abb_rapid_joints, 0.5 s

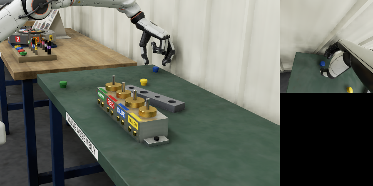R joints 6 51 44 -49 70 34, 876 -161 901, 0 -1 -100, 65 -76 1, 55, tips 21 28 176, 33 104 178, 9 104 178, -14 57 94, -30 56 84. Torso joints 378. Base. Camera -371 -1202 1275, 71 64 -31, 68 -73 3
MoveAbsJ [5.7,51.3,43.8,-48.9,69.7,33.7], vmax, fine, tool0;
g_MoveTo 55.1;
Set_thumb [20.7,28.0,176.3];
Set_index [33.5,104.4,177.7];
Set_middle [8.8,104.4,177.7];
Set_ring [-13.9,57.0,93.7];
Set_little [-30.0,55.6,84.4];
Set_torso [377.9];
Set_base [0.0,0.0,0.0];

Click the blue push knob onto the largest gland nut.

MoveAbsJ [5.8,50.9,44.4,-48.7,69.3,33.8], vmax, fine, tool0;
g_MoveTo 55.2;
Set_thumb [20.6,27.4,176.3];
Set_middle [8.8,105.1,177.6];
Set_ring [-14.0,56.7,93.3];
Set_little [-29.8,55.4,84.5];
